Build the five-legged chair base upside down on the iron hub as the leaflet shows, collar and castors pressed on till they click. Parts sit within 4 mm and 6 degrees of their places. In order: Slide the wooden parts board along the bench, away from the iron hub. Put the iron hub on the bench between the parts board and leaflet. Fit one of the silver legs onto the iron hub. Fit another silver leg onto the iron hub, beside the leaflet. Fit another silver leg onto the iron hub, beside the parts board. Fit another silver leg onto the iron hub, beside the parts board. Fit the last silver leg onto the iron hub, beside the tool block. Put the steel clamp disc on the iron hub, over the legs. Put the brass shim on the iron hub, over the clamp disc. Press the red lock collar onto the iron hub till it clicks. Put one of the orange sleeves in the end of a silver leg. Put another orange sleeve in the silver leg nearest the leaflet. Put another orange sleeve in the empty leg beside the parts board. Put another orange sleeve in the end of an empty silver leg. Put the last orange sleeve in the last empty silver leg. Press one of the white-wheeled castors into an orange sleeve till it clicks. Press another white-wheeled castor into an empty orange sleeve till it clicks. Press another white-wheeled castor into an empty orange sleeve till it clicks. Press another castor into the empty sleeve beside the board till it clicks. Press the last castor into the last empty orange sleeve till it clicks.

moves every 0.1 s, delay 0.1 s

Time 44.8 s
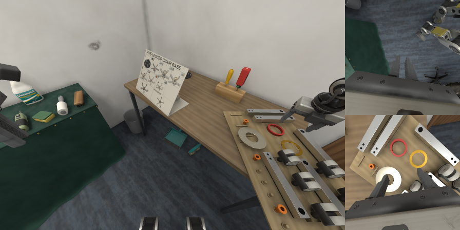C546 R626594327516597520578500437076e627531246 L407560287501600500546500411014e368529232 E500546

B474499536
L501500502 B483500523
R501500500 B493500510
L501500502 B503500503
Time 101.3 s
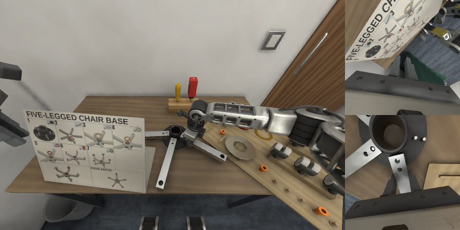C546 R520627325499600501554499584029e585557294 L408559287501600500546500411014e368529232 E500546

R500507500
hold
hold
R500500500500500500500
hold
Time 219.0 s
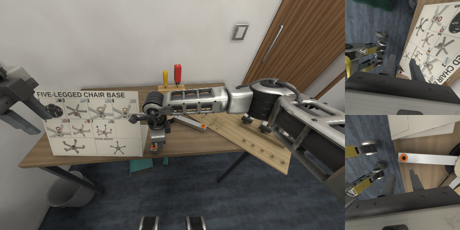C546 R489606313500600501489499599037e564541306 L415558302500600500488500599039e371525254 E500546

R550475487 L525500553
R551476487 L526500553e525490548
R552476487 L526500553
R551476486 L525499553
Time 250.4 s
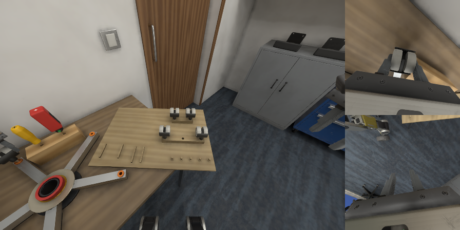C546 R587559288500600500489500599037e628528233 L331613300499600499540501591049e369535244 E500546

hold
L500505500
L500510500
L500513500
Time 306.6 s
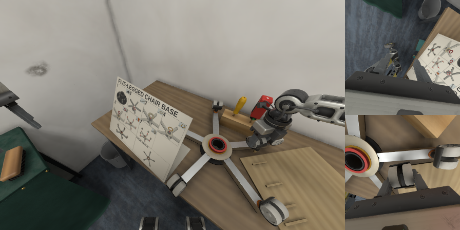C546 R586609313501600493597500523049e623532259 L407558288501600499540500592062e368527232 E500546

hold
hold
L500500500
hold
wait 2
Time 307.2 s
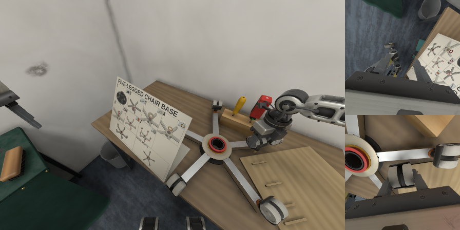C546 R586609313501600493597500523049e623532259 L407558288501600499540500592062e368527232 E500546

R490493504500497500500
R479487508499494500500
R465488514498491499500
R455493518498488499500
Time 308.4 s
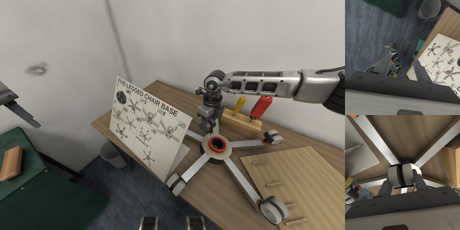C546 R533604334510599488574500567049e585532300 L407557288501600499540500592062e368527233 E500546

R449501521499485499500
R449503521499486499500
R452505520500487498500
R458507518500488499500
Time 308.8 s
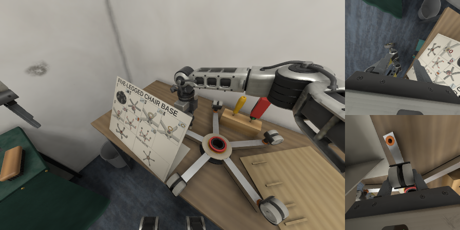C546 R511605343515598489559500581049e559535307 L407558288501600499540500592062e368527233 E500546

R472510513500492499500
R485512508501496500500
R495508504501498500500
R499503501
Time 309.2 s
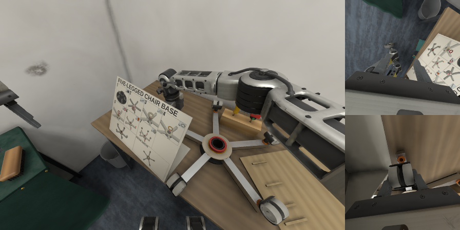C546 R502609346516598490551500586049e547539306 L407558288501600499540500592062e368527233 E500546

hold
hold
hold
R495500504499500500500
R489502509
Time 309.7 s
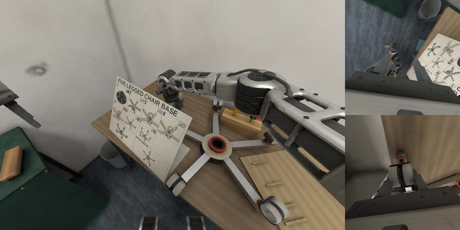C546 R502610347516598490551500586049e545539306 L407558288501600499540500592062e368527233 E500546

R486503509499500500500
R487503508499500499500
R490502507
R492502506500500500500
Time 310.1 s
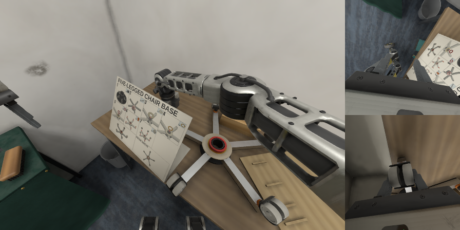C546 R497611350517598488552502586049e532542303 L407558288501600499540500592062e368527233 E500546

R495502504
R497502502
R498501501500500500500
R498501501
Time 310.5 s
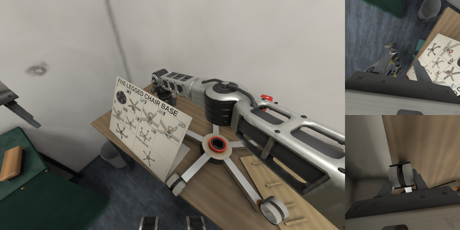C546 R495612352517598488552502586049e526543301 L407558288501600499540500592062e368527233 E500546

R498501501e482503492
R498502501e484502492
R499502501502500502500e511500506
R501500501503500504500e540496517 Le500500500
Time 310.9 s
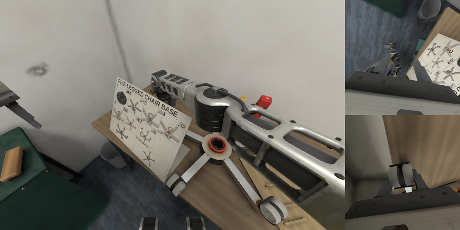C546 R494613352517598488551502586049e523544299 L407558288501600499540500592062e368526232 E500546

R503499500503500506500
R504501497503500506500
R503501497505500509500
R504502497506500510500
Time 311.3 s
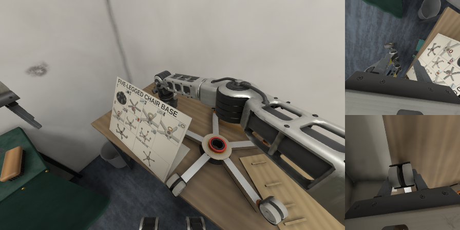C546 R495613352508599493551502586049e542543305 L407558288501600499540500592062e368527232 E500546

R503501498503500507500
hold
hold
hold
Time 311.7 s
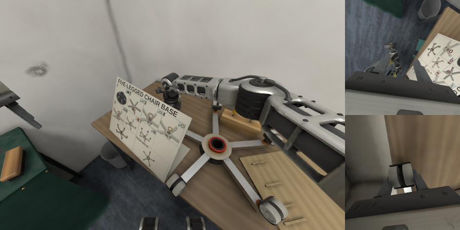C546 R496614351500600497551502586049e549543306 L407558288501600499540500592062e368527232 E500546

R501505500
R500511500
R500513500
R500512500
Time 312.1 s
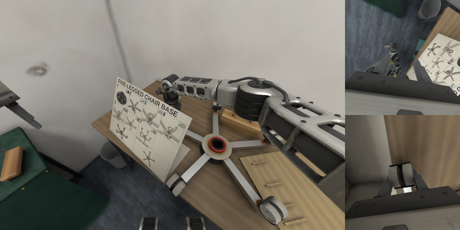C546 R496616351500600497551502586049e548544305 L407558288501600499540500592062e368527232 E500546

R501514500
R501517500
hold
hold
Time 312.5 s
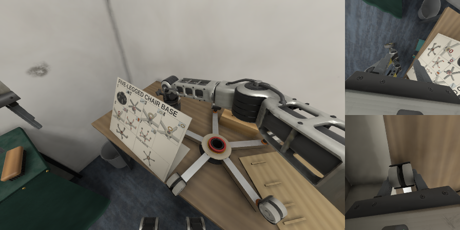C545 R496617352500600498551502586049e547545306 L407558288501600500540500592062e368527233 E500546

hold
R500511500
R500505500
R500502499499500500500
R500499499
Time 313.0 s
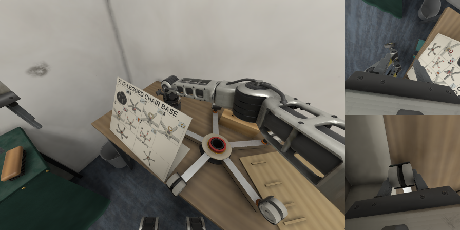C546 R496617351500600498551502586049e548544306 L407558288501600499540500592062e368527232 E500546

R500498499
R499497499
hold
hold
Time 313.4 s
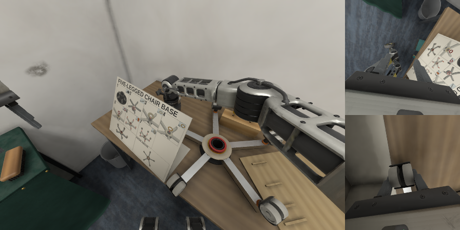C546 R496616351499600498551502586049e548544305 L407558288501600499540500592062e368527232 E500546

R500498499
hold
hold
hold
R500500500500500500500
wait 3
R500499500500500500513
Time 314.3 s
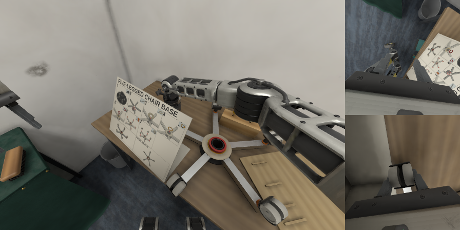C546 R496616351499600498551502586049e548544305 L407558288501600499540500592062e368527232 E500546

hold
hold
hold
R500497499
R501486499500501499500
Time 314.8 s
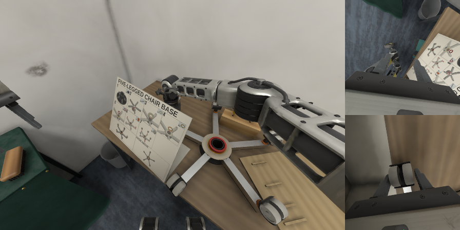C546 R496616351499600498551502586062e549544306 L407558288501600499540500592062e368527232 E500546

R501473501501501498500
R502462502501500499500
R509459503
R524464508
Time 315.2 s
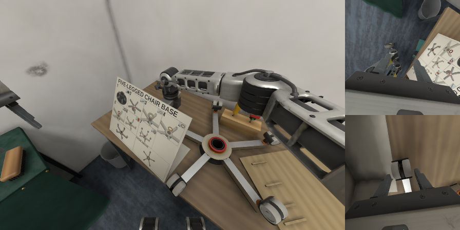C546 R496603351501600499551500586062e552536307 L407558288501600499540500592062e368527232 E500546

R538473509
R546482504500499500500
R547487494
R545488484
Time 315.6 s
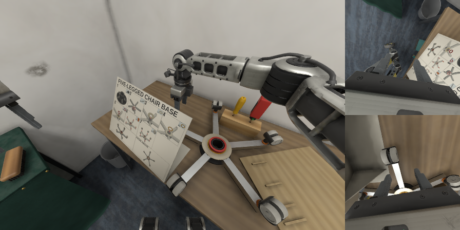C546 R513593353501600500551500586062e569531305 L407558288501600499540500592062e368527232 E500546

R540489479500499500500
R531492478
R520494483
R509497492
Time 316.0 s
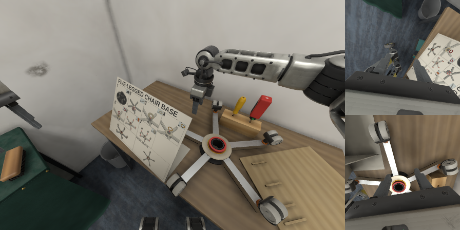C546 R528588345501600500550500587062e585528300 L407558288501600499540500592062e368527232 E500546

hold
R500501500
hold
hold
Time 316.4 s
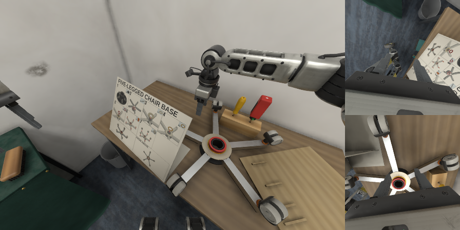C546 R530588344501600500550500587062e586528300 L407558288501600499540500592062e368527232 E500546

R500500500
hold
hold
hold
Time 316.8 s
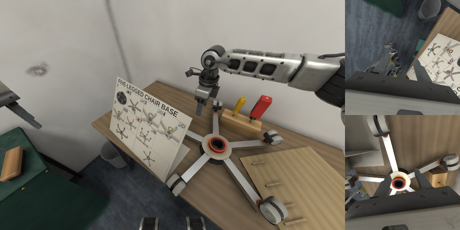C546 R530588344501600500550500587062e586528300 L407558288501600499540500592062e368527232 E500546

hold
hold
hold
hold
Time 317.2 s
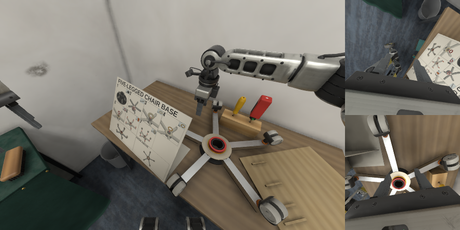C546 R530588344501600500550500587062e586528300 L407558288501600499540500592062e368527232 E500546

done
